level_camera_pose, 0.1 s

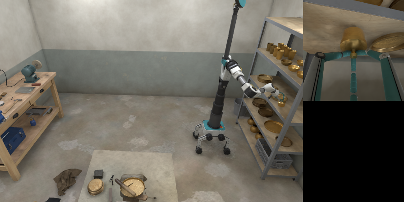R 1519 1258 2017, 77 63 11, 19 -39 90, 12, tips 0 -14 199, 12 7 199, -8 5 198. Base. Camera 1360, 0 53 85, 100 0 0
R880814754577563511519461590012t500500500i500500500m500500500 B500500500

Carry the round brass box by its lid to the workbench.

R880814755577563511519461590000t500512496i486487493m510495496
